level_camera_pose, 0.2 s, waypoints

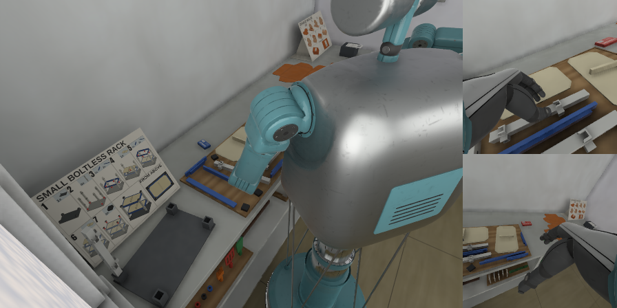R 495 481 985, -40 92 -4, -13 -2 99, 96, tips 15 -12 123, 21 106 124, 4 106 125. L 95 761 978, 28 89 35, 79 0 -62, 25, tips 15 -26 124, 21 -67 125, 4 -67 125. Base. Camera 835, -4 65 76, 100 6 0
R624620496460592496487498599096t500500500i500500500m500500500 L524690494528589535579500438025t500500500i500500500m500500500 B500500500

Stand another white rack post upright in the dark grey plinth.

L524695495528589535579500438025
